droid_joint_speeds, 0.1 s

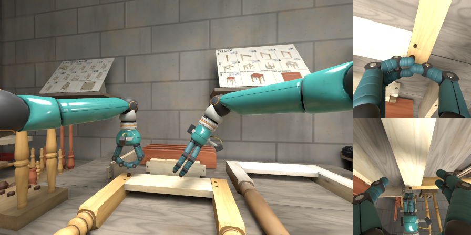R joints 106 28 -68 54 105 -65 -142, 622 95 798, -4 54 -84, -100 -7 0, 97, tips 0 -58 145, 12 56 147, -12 57 147. L joints 83 54 -39 70 68 -99 -48, 623 299 762, 0 0 -100, -26 97 0, 0, tips 0 4 126, 12 -4 128, -12 -4 128. Torso joints 364. Base. Head 12 0. Camera 181 19 958, 98 21 -1, 21 -98 0

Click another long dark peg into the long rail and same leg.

[0.00, 0.01, 0.00, 0.01, 0.00, 0.00, 0.01, 0.22, 0.000, 0.000, 0.000, 0.000, 0.000, 0.000, 0.000, 0.000, 0.000, 0.01, 0.01, 0.01, 0.02, 0.01, -0.02, 0.01, 0.84, 0.000, 0.000, 0.000, 0.000, -0.029, 0.002, 0.000, -0.029, 0.005, 0.000, 0.000, 0.000, 0.00, 0.00, 0.00]
